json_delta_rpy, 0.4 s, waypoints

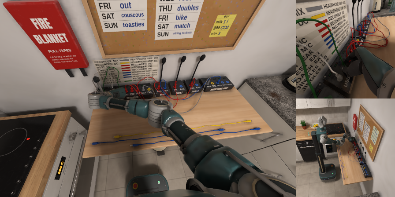R 642 119 988, 73 9 -68, 13 -99 2, 0, tips 19 38 124, 17 58 126, 7 45 63, -10 44 56, -22 42 51. Base. Head -7 52. Camera 126 -11 1528, 62 -7 -78, -12 -99 0

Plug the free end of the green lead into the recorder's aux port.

{"arm": {"position": {"x": 0.6, "y": 0.1, "z": -5.0}, "rotation": {"roll": 0.0, "pitch": 0.8, "yaw": 0.1}, "thumb": {"thumb_x": 1.4, "thumb_y": 28.7, "thumb_z": -13.9}, "index": {"index_x": 5.0, "index_y": -30.7, "index_z": -15.9}, "middle": {"middle_x": 0.0, "middle_y": 0.0, "middle_z": 0.1}, "ring": {"ring_x": -0.1, "ring_y": -0.8, "ring_z": 0.4}, "little": {"little_x": 0.4, "little_y": 0.0, "little_z": 0.3}}, "base": {"forward": 0.0, "left": 0.1, "turn_left": 0.0}}
